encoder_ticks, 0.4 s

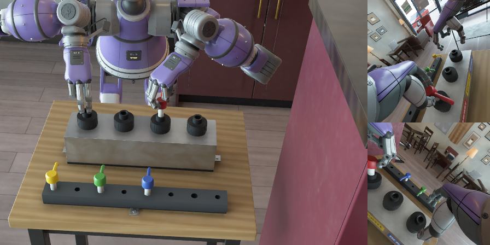R joints 145 52 -80 125 80 -92 69, 484 -135 1009, 0 0 -100, 100 6 0, 70, tips 15 4 124, 24 89 125, 6 89 125, -10 40 66. L joints 117 38 -47 109 84 -90 18, 507 65 1018, 1 -4 -100, -64 76 -4, 23, tips 15 -28 124, 24 -66 125, 7 -66 125, -10 -43 55. Torso joints 281. Base. Camera 1550 -22 1789, -77 11 -63, 10 99 5
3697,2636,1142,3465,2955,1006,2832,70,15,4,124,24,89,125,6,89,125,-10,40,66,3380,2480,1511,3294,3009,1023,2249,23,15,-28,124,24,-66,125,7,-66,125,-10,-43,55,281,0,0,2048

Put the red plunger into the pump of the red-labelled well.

3706,2744,1162,3468,2992,1013,2729,71,15,4,124,24,89,125,6,89,125,-10,40,66,3373,2481,1508,3295,3006,1027,2247,29,15,-25,124,24,-70,125,7,-69,125,-10,-43,56,284,0,0,2048
